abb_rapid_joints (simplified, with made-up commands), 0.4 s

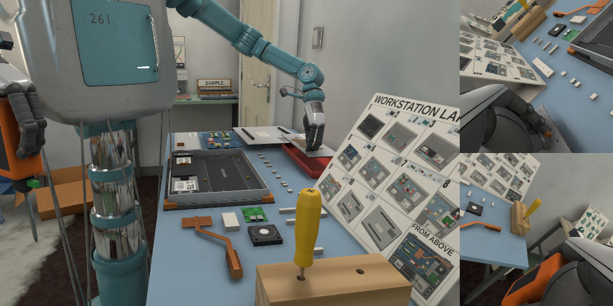R joints 11 85 -39 139 32 -49 55, 336 -295 227, 2 0 -100, 97 26 2, 36, tips 15 19 124, 20 70 125, 4 71 125. L joints 21 62 -39 76 91 -47 -49, 413 434 82, -10 6 -99, -76 65 11, 0, tips 15 -40 123, 24 -52 125, 6 -52 124. Torso joints 465. Base. Camera 832 -413 348, -63 72 -30, 75 66 0
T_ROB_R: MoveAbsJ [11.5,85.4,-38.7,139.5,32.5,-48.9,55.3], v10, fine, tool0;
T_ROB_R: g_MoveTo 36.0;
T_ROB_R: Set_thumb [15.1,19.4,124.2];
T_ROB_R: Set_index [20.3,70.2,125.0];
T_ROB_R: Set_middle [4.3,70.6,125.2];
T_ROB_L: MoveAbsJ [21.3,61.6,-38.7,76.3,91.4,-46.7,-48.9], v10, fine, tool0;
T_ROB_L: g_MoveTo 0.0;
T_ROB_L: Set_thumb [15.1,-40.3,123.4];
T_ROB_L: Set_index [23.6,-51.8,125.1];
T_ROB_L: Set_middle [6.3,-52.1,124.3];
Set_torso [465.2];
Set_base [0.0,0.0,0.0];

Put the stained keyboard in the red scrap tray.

T_ROB_R: MoveAbsJ [11.5,85.6,-38.6,139.6,32.6,-48.9,55.3], v10, fine, tool0;
T_ROB_R: g_MoveTo 21.0;
T_ROB_R: Set_thumb [16.9,48.5,116.2];
T_ROB_R: Set_index [19.3,50.5,119.2];
T_ROB_R: Set_middle [3.8,60.7,121.6];
T_ROB_L: MoveAbsJ [25.2,58.7,-37.4,66.4,93.9,-51.0,-57.3], v100, fine, tool0;
T_ROB_L: Set_thumb [20.4,-77.3,100.8];
T_ROB_L: Set_index [18.7,-33.7,115.0];
T_ROB_L: Set_middle [4.3,-34.7,113.0];
